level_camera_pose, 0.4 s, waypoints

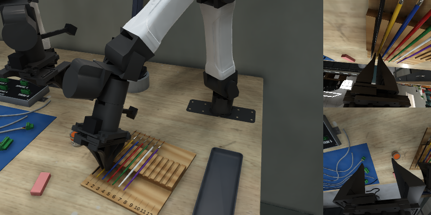R -268 349 612, 0 100 -1, 95 0 -31, 75. L -118 457 442, -25 86 -44, 87 0 -49, 8. Camera 481, 0 56 83, 100 -1 0
R433587403500600499595500469075 L470614360475586456587500451008

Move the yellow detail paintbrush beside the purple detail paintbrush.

R433587403500600500595500469075 L471614361476587456587500451000
